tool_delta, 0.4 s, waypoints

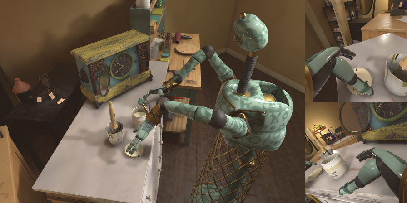R -2 711 856, -23 34 -91, -97 0 24, 81, tips 13 -10 103, 18 89 104, 4 90 105. L -88 694 589, -58 81 9, 16 0 99, 81, tips 13 13 102, 18 -92 103, 3 -92 104. Camera 760, 0 64 77, 100 0 0

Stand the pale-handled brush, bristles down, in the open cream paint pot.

R499501501500500500500t500500500m500500500 L560518467475545518500t500499501i500500500m500500500
